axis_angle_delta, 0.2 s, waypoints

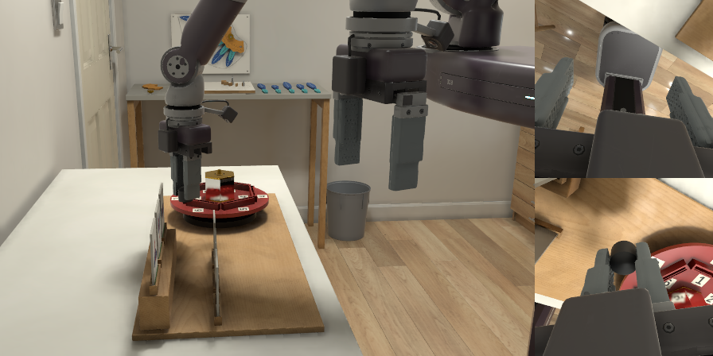R 458 -411 106, 0 1 -100, 30 -96 -1, 25. L 404 90 273, 0 0 -100, 0 -100 0, 94. Base. Camera 771 620 444, -40 -87 -28, -91 41 1

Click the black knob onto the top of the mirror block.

right position: -3.7 -3.7 3.7; rotation: 0.00 0.00 1.00 14.0; gripper: 0.0
left position: 0.0 0.0 0.0; rotation: 0.10 -1.00 -0.02 0.1
base: 0.0 0.0 0.0
